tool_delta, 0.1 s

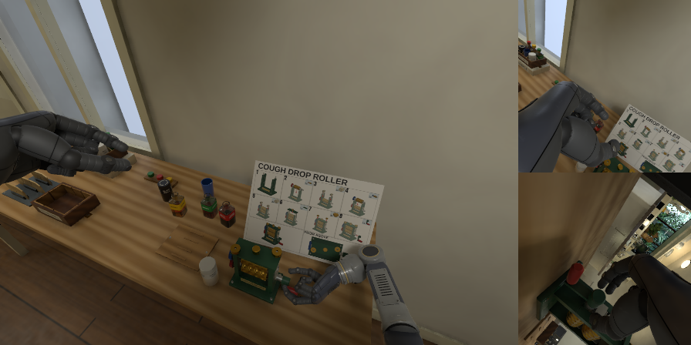R 90 676 340, -89 19 41, -37 24 -90, 36, tips 15 22 124, 23 73 125, 6 72 125, -10 40 63, -22 39 57. L -191 182 266, 72 57 38, 47 0 -88, 19, tips 15 -23 124, 15 -70 126, 6 -44 74, -10 -40 66, -21 -39 59. Base. Camera 754, 0 63 78, 100 0 0

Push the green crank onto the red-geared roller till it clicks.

R500500499500500500501t500500500i500501500m500501500r500500502l501500501 L500500500500500500499t500500501i500500500m500500500r500500499l500500500 B500500500
